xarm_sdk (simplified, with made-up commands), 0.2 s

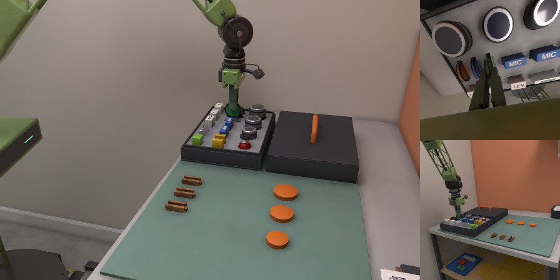R 837 190 908, 0 0 -100, -22 -98 0, 7. Base. Camera 834 -883 1332, -6 90 -44, 100 6 -1
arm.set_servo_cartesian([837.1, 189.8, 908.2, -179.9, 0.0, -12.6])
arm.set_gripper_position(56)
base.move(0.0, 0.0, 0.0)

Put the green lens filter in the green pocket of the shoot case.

arm.set_servo_cartesian([837.0, 189.6, 906.9, -179.9, 0.0, -12.6])
arm.set_gripper_position(4)
base.move(0.0, -0.2, 0.0)
